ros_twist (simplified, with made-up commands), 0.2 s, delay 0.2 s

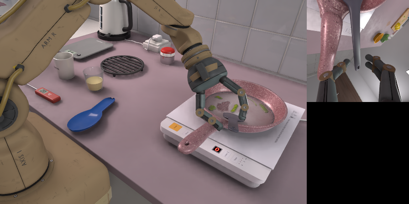R 373 -239 163, -19 -74 -64, 53 -63 57, 33, tips 0 -24 122, 10 23 123, -10 23 123. Camera -20 -359 451, 65 52 -55, 64 -77 3

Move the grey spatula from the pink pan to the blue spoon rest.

twist: {linear: {x: -0.002, y: -0.005, z: -0.002}, angular: {x: 0.00, y: 0.00, z: 0.00}}
gripper: {position: 0.007}
thumb: {thumb_x: 0.000, thumb_y: 0.011, thumb_z: -0.010}
index: {index_x: 0.000, index_y: 0.000, index_z: -0.009}
middle: {middle_x: 0.000, middle_y: 0.000, middle_z: -0.009}
